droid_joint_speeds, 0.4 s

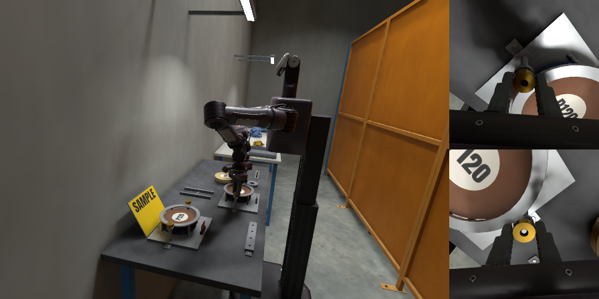R joints 82 26 -115 127 -71 -23 133, 263 -79 101, 1 0 -100, 83 -56 0, 27. L joints 95 29 -129 132 -58 -20 -133, 263 121 101, 0 0 -100, 67 -74 0, 27. Torso joints 869. Base. Camera 134 1224 624, 18 -95 -25, -98 -20 7

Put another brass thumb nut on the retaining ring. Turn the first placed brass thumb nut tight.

[0.00, -0.01, 0.00, 0.00, 0.00, 0.00, 0.55, 0.62, 0.05, -0.04, -0.04, 0.00, 0.05, 0.02, -0.55, 0.62, 0.000, 0.000, 0.000, 0.000]
